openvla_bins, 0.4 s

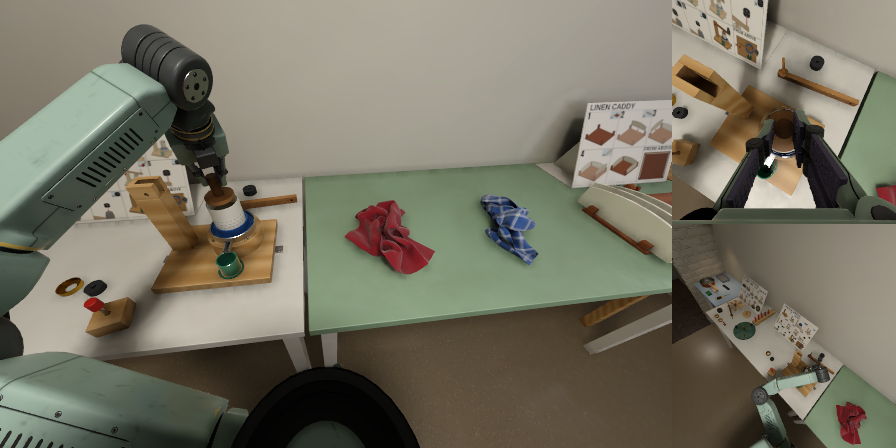R -277 -106 498, -29 35 89, 81 -40 42, 23. Base. Head -6 43. Camera 502, 0 -73 -69

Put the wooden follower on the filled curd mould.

129 134 133 128 128 128 28 128 128 128 128 128
